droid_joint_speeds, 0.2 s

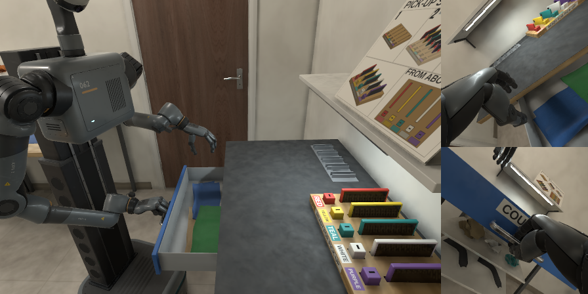R joints -20 22 -62 78 -118 -49 133, 270 28 687, 62 18 -76, 73 22 64, 0, tips 16 43 121, 24 51 123, 6 49 123, -13 52 119. L joints -45 21 -23 144 -27 -58 44, 345 258 881, 16 4 -99, -94 -28 -17, 62, tips 17 -7 124, 27 -86 125, 6 -86 125, -16 -86 121. Torso joints 689. Base. Camera 753 -621 1379, -31 84 -45, 94 33 -5

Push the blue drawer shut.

[0.18, -0.15, 0.08, -0.12, 0.10, 0.14, -0.05, 1.00, -0.003, -0.011, 0.008, -0.001, 0.008, 0.004, 0.000, 0.000, 0.000, 0.000, 0.000, 0.000, 0.00, 0.00, 0.00, 0.00, -0.01, 0.00, 0.00, 0.36, 0.000, 0.000, 0.000, 0.000, 0.000, 0.000, 0.000, 0.000, 0.000, 0.000, 0.000, 0.000, 0.000, 0.000, 0.000, 0.00]
